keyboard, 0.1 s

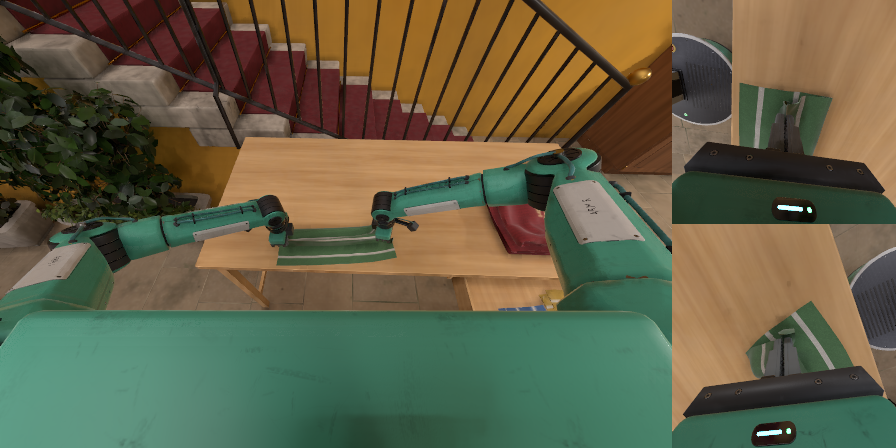R 191 736 410, 23 97 5, -29 11 -95, 3. L -187 735 390, 1 100 5, 0 -5 100, 2. Base. Head 0 57. Camera 1606, 0 84 54, 100 0 0

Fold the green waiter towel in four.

R> f3 s2 k1 j1 x2 L> d1 f2 s2 k1 x1
